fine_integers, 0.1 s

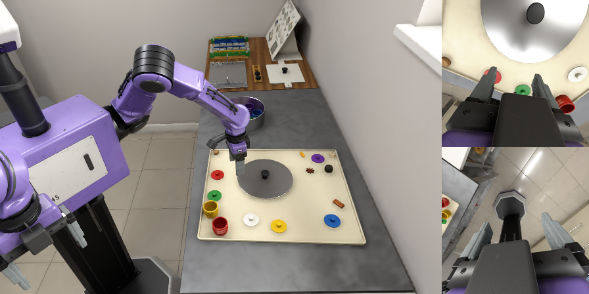R 401 -137 369, 0 0 -100, 0 -100 0, 94. L 310 472 99, 0 1 -100, 84 -54 -1, 68. Base. Camera 840 -132 857, -54 54 -64, 74 67 -6
40142,-13708,36941,31407,-3,-4,9400,31002,47163,9855,-27493,-14978,-42,6771,0,0,0

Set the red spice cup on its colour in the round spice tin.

40126,-13697,36936,31419,-6,7,9400,34716,41211,9143,-27368,-15378,-71,6771,-1,-2,0
